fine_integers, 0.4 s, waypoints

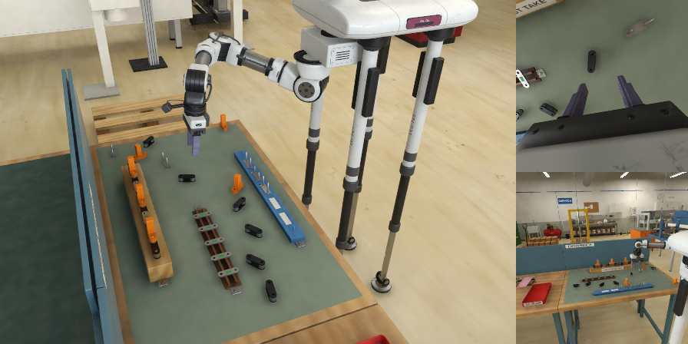R 713 111 971, 12 0 -99, -4 -100 0, 55. Base. Camera 990 1347 1738, -31 -76 -57, -93 37 1
71258,11072,97140,31356,-553,1825,5488,0,0,0

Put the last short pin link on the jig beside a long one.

83189,-694,95597,31242,-901,3373,5942,-5,-8,-2
